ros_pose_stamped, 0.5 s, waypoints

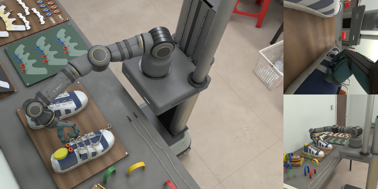R 541 105 875, 12 67 -73, -99 0 -16, 5, tips 14 27 90, 15 52 92, 6 37 62. Base. Camera 720 670 2103, -37 -41 -83, -82 56 9
pose: {position: {x: 0.5407, y: 0.1050, z: 0.8745}, orientation: {x: -0.678, y: 0.638, z: 0.198, w: 0.306}}
gripper: {position: 0.0045}
thumb: {thumb_x: 0.0143, thumb_y: 0.0271, thumb_z: 0.0904}
index: {index_x: 0.0151, index_y: 0.0517, index_z: 0.0919}
middle: {middle_x: 0.0057, middle_y: 0.0368, middle_z: 0.0619}
base: {forward: 0.0000, left: 0.0000, turn_left: 0.000}

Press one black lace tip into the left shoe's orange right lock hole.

pose: {position: {x: 0.5385, y: 0.1089, z: 0.9065}, orientation: {x: -0.681, y: 0.635, z: 0.196, w: 0.307}}
thumb: {thumb_x: 0.0145, thumb_y: 0.0272, thumb_z: 0.0903}
index: {index_x: 0.0151, index_y: 0.0523, index_z: 0.0919}
middle: {middle_x: 0.0057, middle_y: 0.0369, middle_z: 0.0621}
